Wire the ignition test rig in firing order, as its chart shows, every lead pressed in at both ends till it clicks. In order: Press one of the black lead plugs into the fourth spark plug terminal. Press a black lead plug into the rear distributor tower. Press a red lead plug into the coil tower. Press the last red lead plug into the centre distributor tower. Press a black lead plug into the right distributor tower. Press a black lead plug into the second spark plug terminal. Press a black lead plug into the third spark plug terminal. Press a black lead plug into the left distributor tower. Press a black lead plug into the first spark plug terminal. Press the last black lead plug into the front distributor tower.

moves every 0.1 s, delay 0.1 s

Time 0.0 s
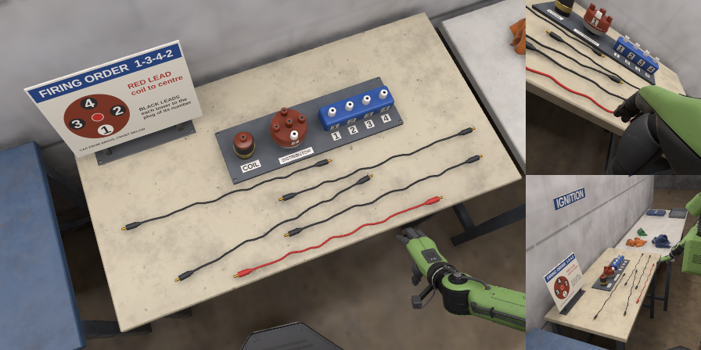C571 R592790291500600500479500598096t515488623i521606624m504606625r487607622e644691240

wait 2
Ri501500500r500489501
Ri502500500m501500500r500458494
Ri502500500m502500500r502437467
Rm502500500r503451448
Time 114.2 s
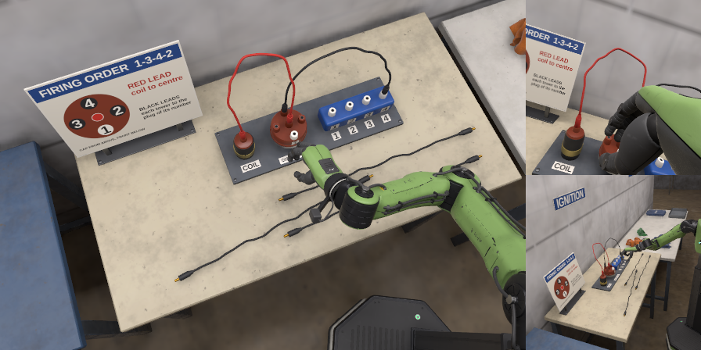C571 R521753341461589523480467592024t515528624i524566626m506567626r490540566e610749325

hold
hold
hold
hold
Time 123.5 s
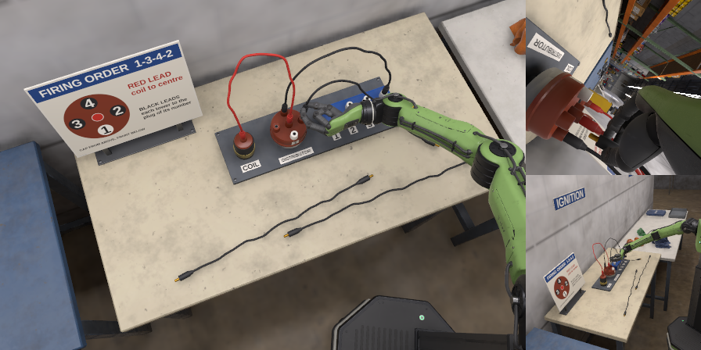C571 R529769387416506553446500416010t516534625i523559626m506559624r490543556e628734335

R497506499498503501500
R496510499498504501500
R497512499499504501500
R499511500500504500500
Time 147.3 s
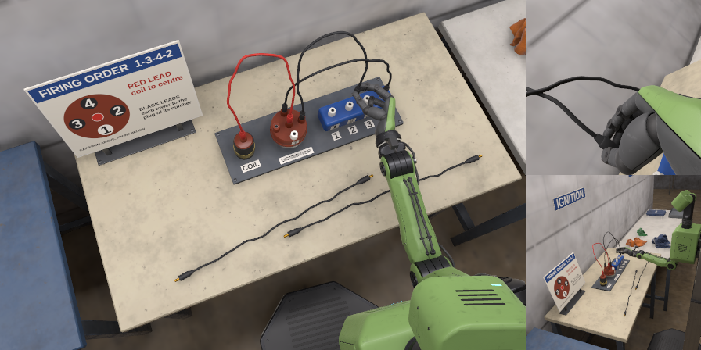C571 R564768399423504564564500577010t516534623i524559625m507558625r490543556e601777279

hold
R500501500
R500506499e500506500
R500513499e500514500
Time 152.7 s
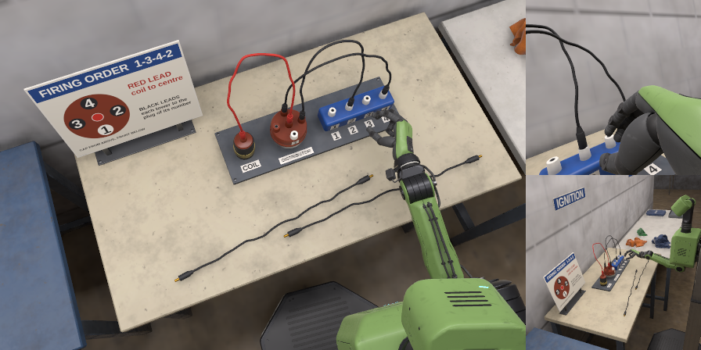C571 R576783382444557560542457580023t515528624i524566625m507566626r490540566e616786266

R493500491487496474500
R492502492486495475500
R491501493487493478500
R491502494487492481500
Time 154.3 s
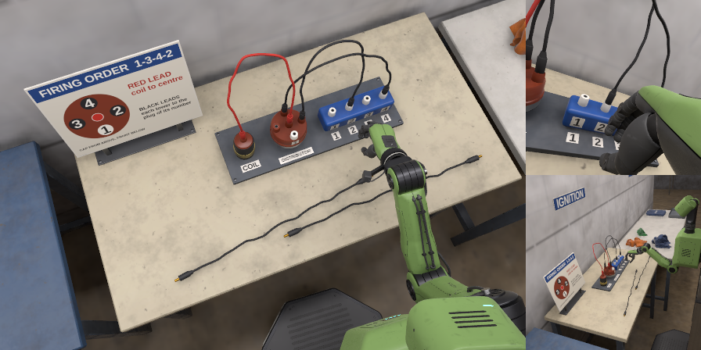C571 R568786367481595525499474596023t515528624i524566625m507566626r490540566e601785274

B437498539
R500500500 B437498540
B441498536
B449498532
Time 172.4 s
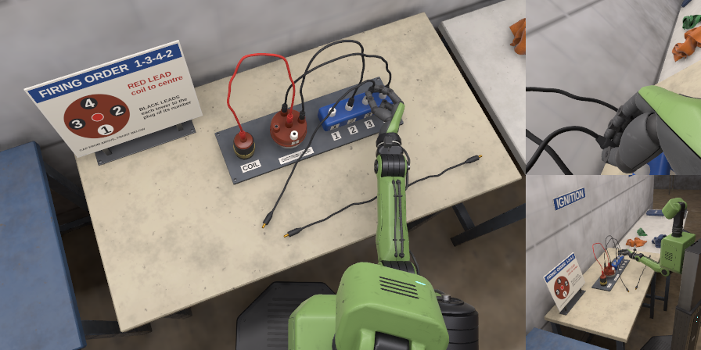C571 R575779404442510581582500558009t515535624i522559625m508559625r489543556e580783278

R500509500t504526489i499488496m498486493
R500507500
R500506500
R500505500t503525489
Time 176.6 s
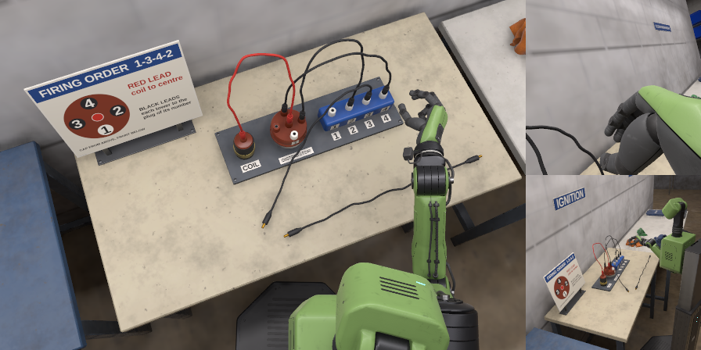C571 R590748382462550578572463559023t515528624i524566626m507566625r490540566e599781273

R502451494488504493500
R501456495489502495500
R501464496491501497500
R500478497494501498500
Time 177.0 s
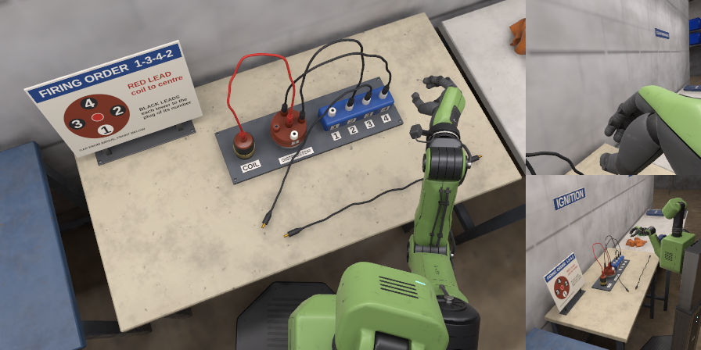C571 R591729379471566570571465561023t515528624i524566626m507566625r490540566e598771295

hold
hold
hold
R500500500
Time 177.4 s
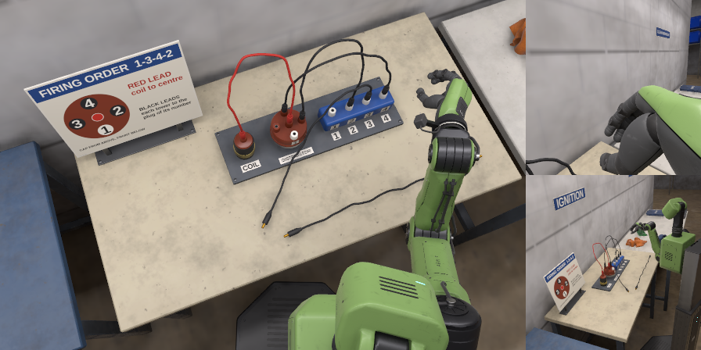C571 R591723378473570566571468563023t515528624i524566626m507566625r490540566e597766302

hold
B500500504
B500500511
B500500520
B500500529
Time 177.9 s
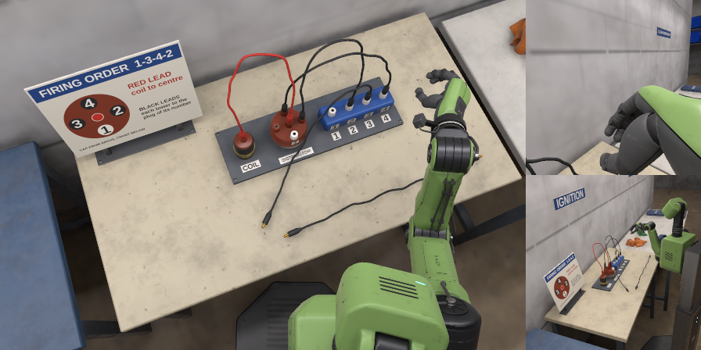C571 R590723378472570566570468564023t515528624i524566626m507566625r490540566e596766302

R498500501 B500500538
B500500546
R499500500500500500500 B500500553
R499500500 B500500559
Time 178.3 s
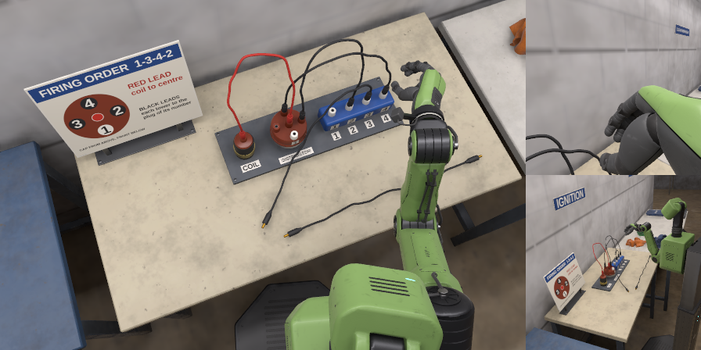C571 R575723384466570563563468570023t515528624i524566626m507566625r490540566e588766308

B500500566
B500500571
B500500576
R499500500 B500500580
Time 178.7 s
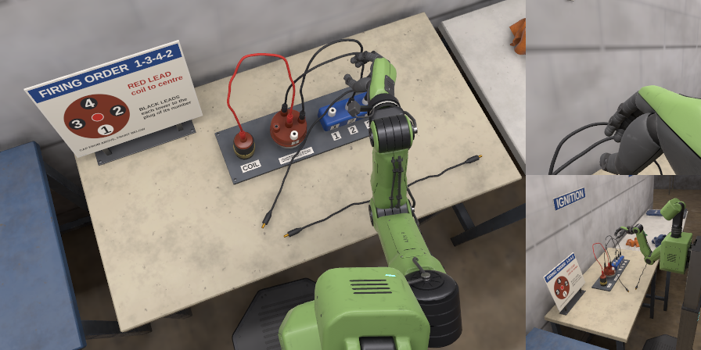C571 R546723388455570556549468581023t515528624i524566626m507566625r490540566e574766317

B500500584
B500500586
B500500588
B500500588
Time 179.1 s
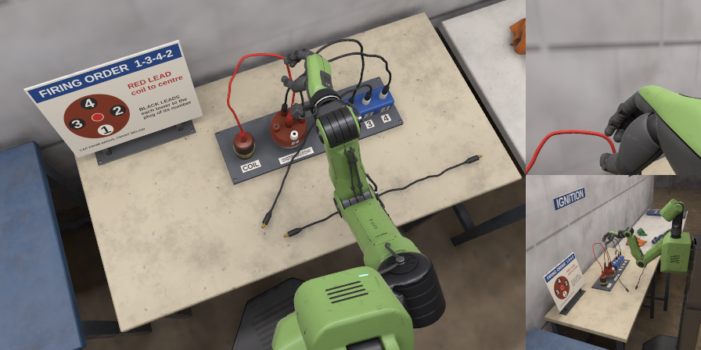C571 R509723387443570543529468590023t515528624i524566626m507566625r490540566e552766324

R499499499 B500500588
B500500587
B500500586
B500500583
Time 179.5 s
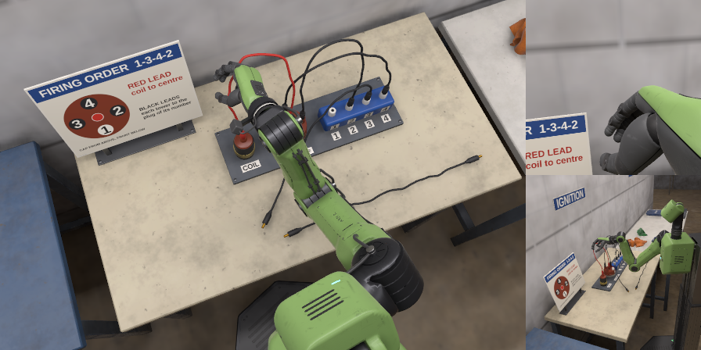C571 R471723376434570528506468595023t515528624i524566626m507566625r490540566e529766326

B500500579
B500500574
B500500570
R501500500 B500500564
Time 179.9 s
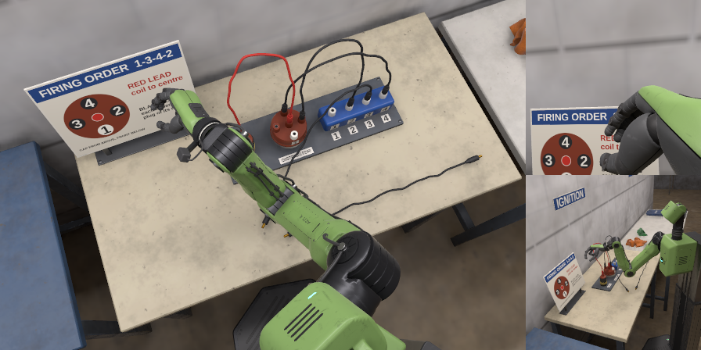C571 R440723358429570512484468593023t515528624i524566626m507566625r490540566e508766322

B500500557
B500500550
B500500542
B500500534
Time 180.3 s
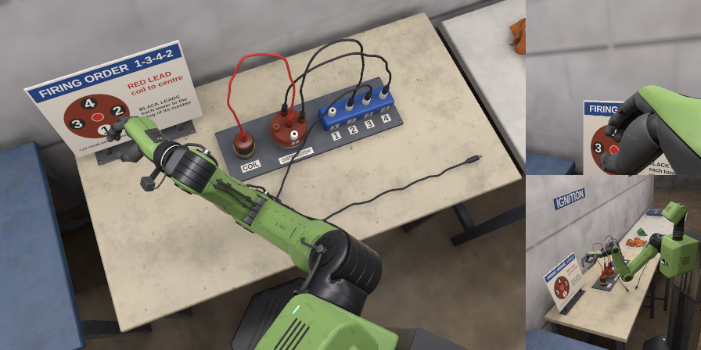C571 R421723341428570500469468589023t515528624i524566626m507566625r490540566e493766316

B500500526
R501500500 B500500518
R501500501 B500500509
B497500502
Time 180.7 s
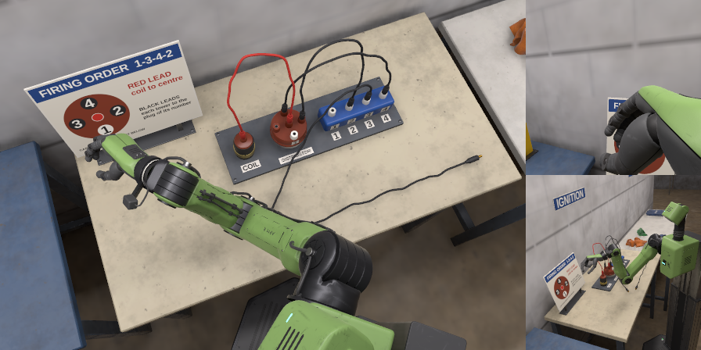C571 R412723331429570495462468587023t515528624i524566626m507566625r490540566e486766313

B489500499
B478500499
B467500499
B457500499
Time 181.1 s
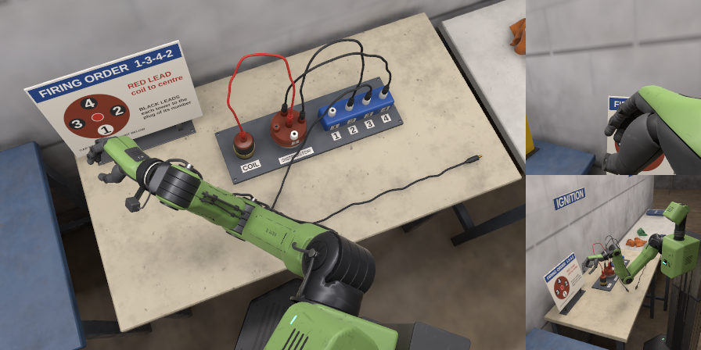C571 R415724330429570494462468587023t515528624i524566626m507566625r490540566e490766312

B449500498
B442500498
B436500498
B431500499
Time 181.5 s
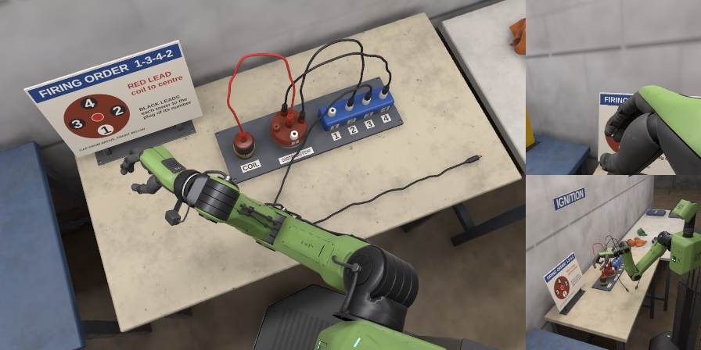C571 R435723324429570495462468587023t515528624i524566626m507566625r490540566e509766305

B428500499
B428500498
B428500498
B431500498
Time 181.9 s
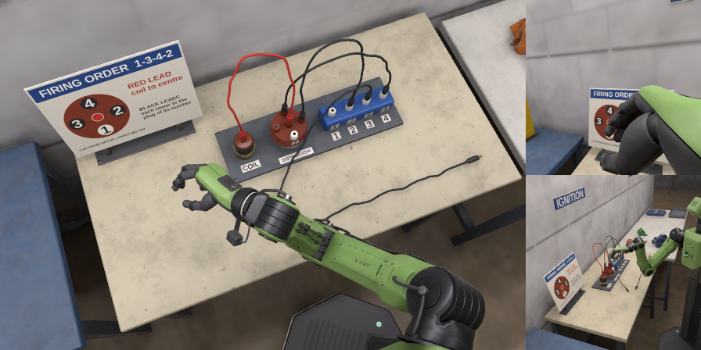C571 R463723314428570495462468587023t515528624i524566626m507566625r490540566e537766296

B434500499
B440500499
B447500499
B455500499
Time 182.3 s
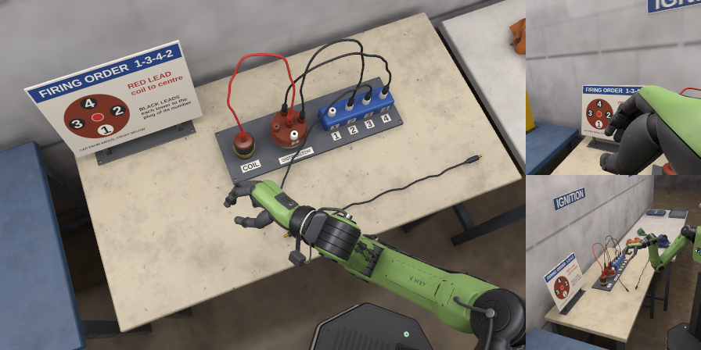C571 R489723306428570495463468587023t515528624i524566626m507566625r490540566e562766287

B464500499
B475500499
B486500500
B495500497
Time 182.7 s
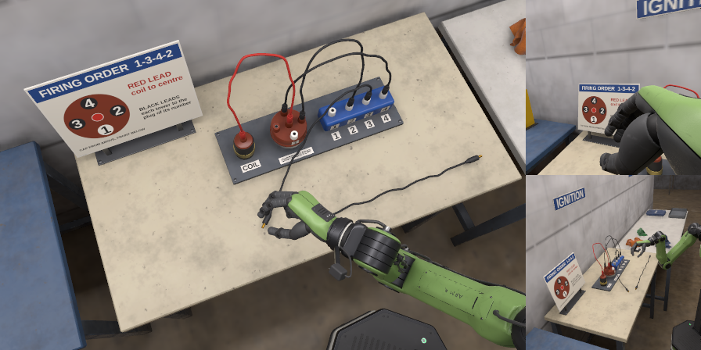C571 R504723301428570496463467587023t515528624i524566626m507566625r490540566e577766282

B500500485
B501500467
R501500501 B501500450
R504499501 B500500438
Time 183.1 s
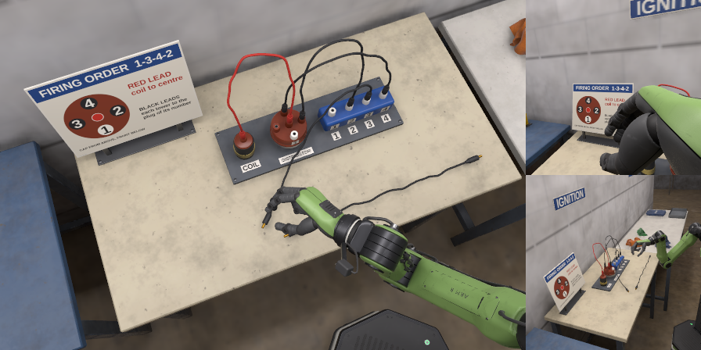C571 R508723306429570499467468589023t515528624i524566626m507566625r490540566e582766283

B500500431
R501500500500500500500 B500500430
B500500436
B500500449
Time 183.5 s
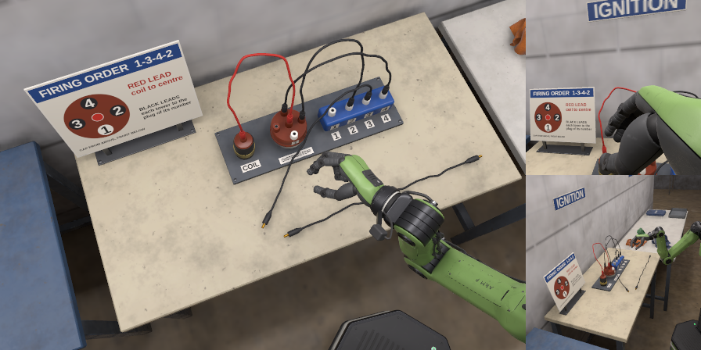C571 R531723326429570512484468593023t515528624i524566626m507566625r490540566e598766290

B500500465
R499499499 B500500483
R498500499
R497500499
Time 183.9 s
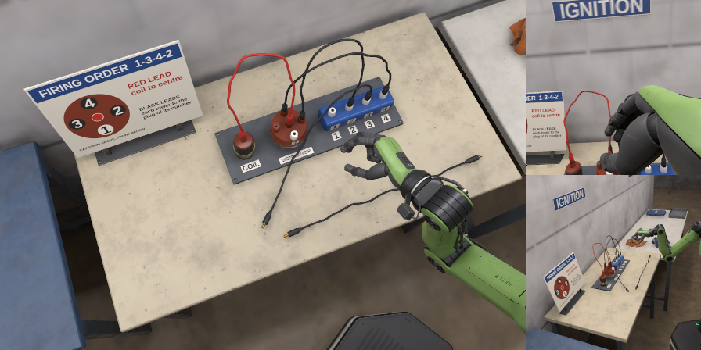C571 R545723335431570520494468594023t515528624i524566626m507566625r490540566e608766293

hold
hold
hold
R493510500501497496500
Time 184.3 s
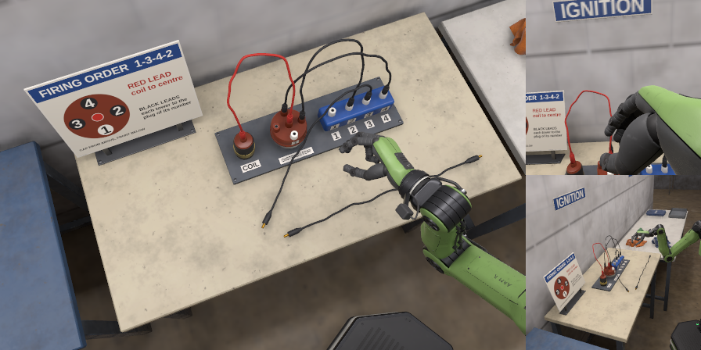C571 R544723335431570519494468594023t515528624i524566626m507566625r490540566e608766292

R485520500501494491500
R478530499502491486500
R475535499503489484500
R472540499503487483500
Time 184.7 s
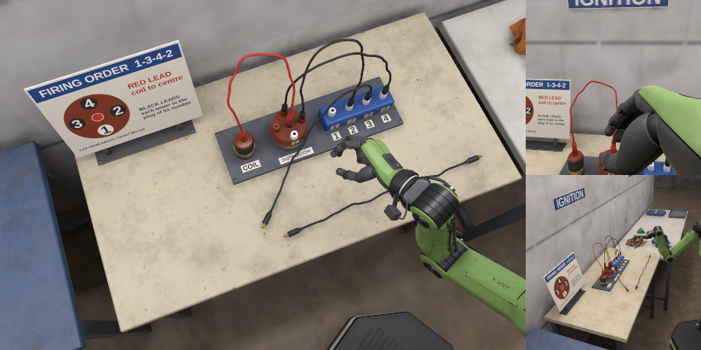C571 R540730335438577515483468593023t515528624i524566626m507566625r490540566e606767289

R471542499503486482500
R470544498503485482500
R470544498503484482500
R470545498503483482500
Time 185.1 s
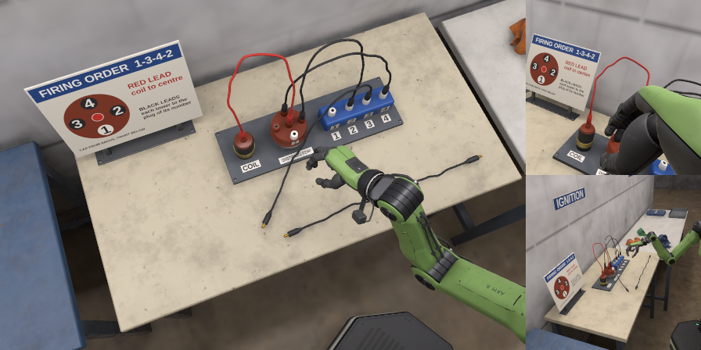C571 R529748334457590508457472586023t515528624i524566626m507566625r490540566e600768283

R471544498503483483500
R472545498502483483500
R473545498502483483500
R473546498502483484500
